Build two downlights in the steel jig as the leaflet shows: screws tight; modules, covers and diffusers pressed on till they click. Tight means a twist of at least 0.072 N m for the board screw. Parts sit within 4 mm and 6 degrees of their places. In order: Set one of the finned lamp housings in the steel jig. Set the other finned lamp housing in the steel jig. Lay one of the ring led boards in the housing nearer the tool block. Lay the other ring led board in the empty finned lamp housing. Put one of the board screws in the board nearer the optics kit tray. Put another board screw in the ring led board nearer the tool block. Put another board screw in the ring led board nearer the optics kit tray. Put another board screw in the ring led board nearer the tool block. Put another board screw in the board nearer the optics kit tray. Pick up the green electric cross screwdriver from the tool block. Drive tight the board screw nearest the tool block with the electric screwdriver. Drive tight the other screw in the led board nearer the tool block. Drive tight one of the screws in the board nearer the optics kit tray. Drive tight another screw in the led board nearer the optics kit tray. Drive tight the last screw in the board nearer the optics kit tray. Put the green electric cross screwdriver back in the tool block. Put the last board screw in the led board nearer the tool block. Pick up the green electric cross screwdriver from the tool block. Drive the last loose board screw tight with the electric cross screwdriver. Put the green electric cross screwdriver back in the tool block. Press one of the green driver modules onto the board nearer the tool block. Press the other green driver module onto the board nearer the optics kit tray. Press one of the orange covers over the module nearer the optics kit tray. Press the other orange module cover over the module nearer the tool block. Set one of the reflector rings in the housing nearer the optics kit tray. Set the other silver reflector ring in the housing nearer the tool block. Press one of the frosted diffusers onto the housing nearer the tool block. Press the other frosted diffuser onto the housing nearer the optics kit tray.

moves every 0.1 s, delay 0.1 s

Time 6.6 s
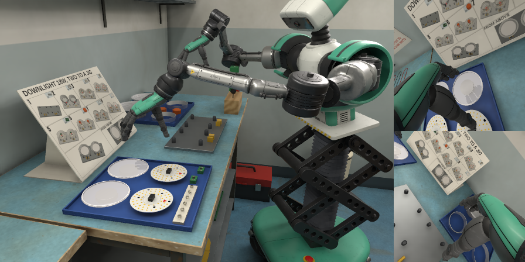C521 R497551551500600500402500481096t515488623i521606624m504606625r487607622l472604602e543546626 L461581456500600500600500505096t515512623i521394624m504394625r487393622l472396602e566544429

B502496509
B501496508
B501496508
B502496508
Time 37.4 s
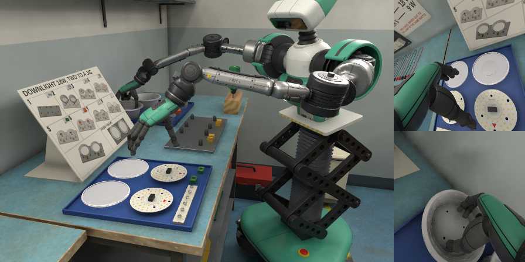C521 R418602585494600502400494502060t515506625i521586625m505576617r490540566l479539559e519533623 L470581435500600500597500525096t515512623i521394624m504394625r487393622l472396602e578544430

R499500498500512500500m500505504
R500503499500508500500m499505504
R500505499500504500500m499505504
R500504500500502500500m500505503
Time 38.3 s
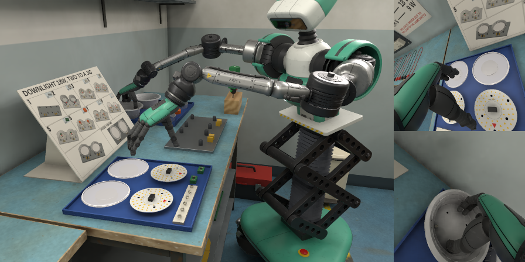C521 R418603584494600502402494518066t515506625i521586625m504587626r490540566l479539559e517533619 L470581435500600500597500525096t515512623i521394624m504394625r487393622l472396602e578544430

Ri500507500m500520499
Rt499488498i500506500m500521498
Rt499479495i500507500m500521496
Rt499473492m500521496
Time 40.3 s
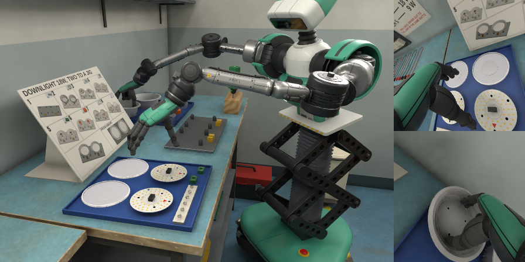C521 R418601584495600502402494518083t518512626i522611622m504610625r490540566l479539559e517532620 L470581435500600500597500525096t515512623i521394624m504394625r487393622l472396602e578544430

R501495499
hold
R500498500
hold
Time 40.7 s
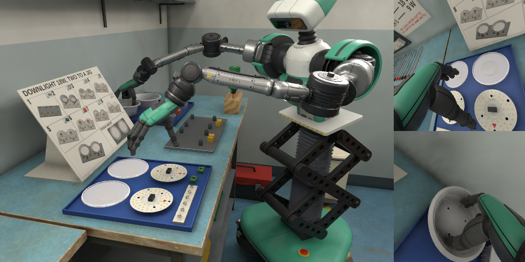C521 R418599584495600502402494518083t518512626i522611622m504610625r490540566l479539559e517532620 L470581435500600500597500525096t515512623i521394624m504394625r487393622l472396602e578544430

hold
R501490500
R501481499500501500500
R505473495500505500500
R509473491500510500500
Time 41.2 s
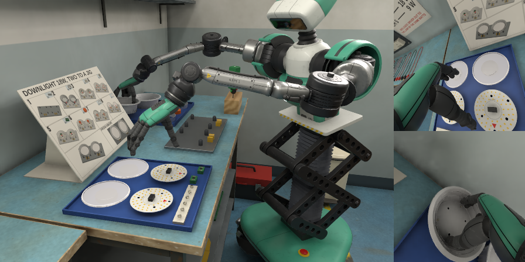C521 R418596584495600502402494519083t518512626i522611622m504610625r490540566l479539559e518531621 L470581435500600500597500525096t515512623i521394624m504394625r487393622l472396602e578544430

R512481487499515500500
R515492485499518499500e495490487
R516499484499520499500e495492485
R516498483499520500500e493493482
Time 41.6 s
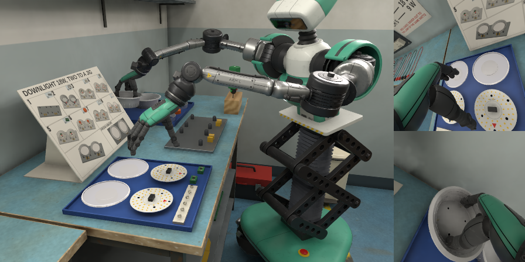C521 R422589580495600502407495538083t518512626i522611622m504610625r490540566l479539559e517527618 L470581435500600500597500525096t515512623i521394624m504394625r487393622l472396602e578544430

R516499484499520499500
R516499484500519499500
R516500484500519499500
R516498484499520499500
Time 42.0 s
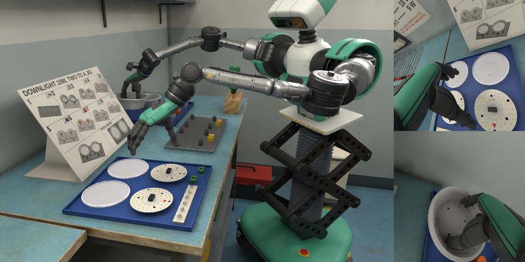C521 R429588573496600502422496563083t518512626i522611622m504610625r490540566l479539559e515524611 L470581435500600500597500525096t515512623i521394624m504394625r487393622l472396602e578544430

R516498484499520499500
R516498484499520499500
R517499484499520499500
R516499484499519499500
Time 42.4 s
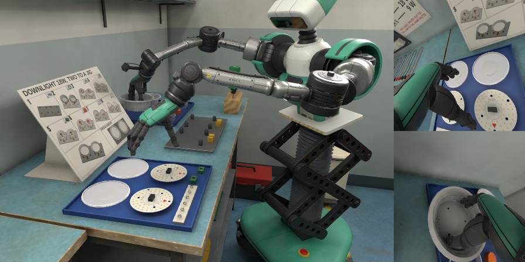C521 R435588567497600502440497580083t518512626i522611622m504610625r490540566l479539559e513524603 L470581435500600500597500525096t515512623i521394624m504394625r487393622l472396602e578544430

R516499484499519499500
R516499485500519499500
R516498485500520499500
R516498484499520499500
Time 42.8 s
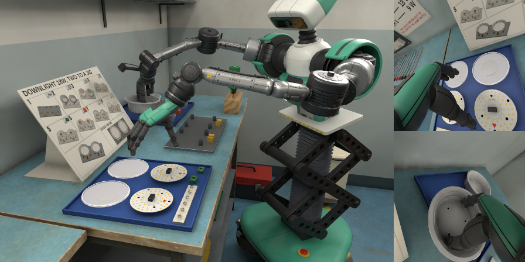C521 R441588561499600501466498594083t518512626i522611622m504610625r490540566l479539559e511525594 L470581435500600500597500525096t515512623i521394624m504394625r487393622l472396602e578544430

R516499484499519499500
R516499485499519500500
R516498485499520500500
R516498485499520499500
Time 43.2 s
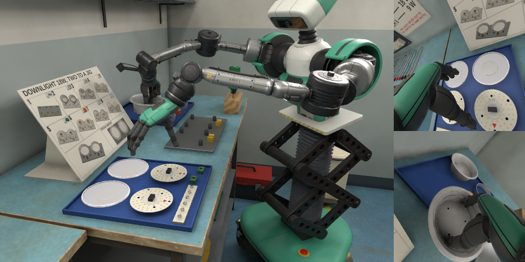C521 R449588553499600501497499600083t518512626i522611622m504610625r490540566l479539559e511527586 L470581435500600500597500525096t515512623i521394624m504394625r487393622l472396602e578544430

R516498484499519499500e501499479
R516499485500519499500e503498481
R516498485499520499500e502500483
R516498485499520499500e503499483
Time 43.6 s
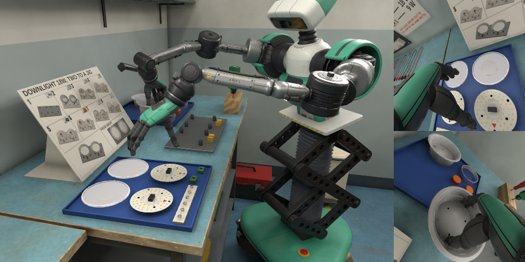C521 R455588547500600500526500597083t518512626i522611622m504610625r490540566l479539559e511528578 L470581435500600500597500525096t515512623i521394624m504394625r487393622l472396602e578544430

R516498485499519500500e503496485
R516497484499519500500e504495486
R516498484499519499500e504496486
R516498485499520499500e503497489
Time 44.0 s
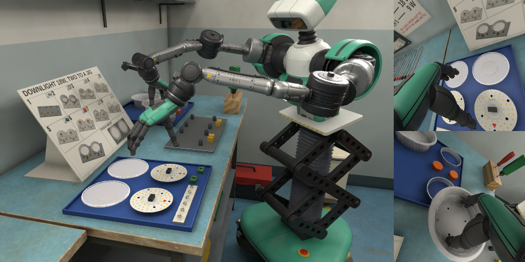C521 R462587541500600499553501585083t518512626i522611622m504610625r490540566l479539559e512527572 L470581435500600500597500525096t515512623i521394624m504394625r487393622l472396602e578544430

R516498485499520499500e502499494
R516498485499519499500
R516499486499519499500
R516498485499520499500
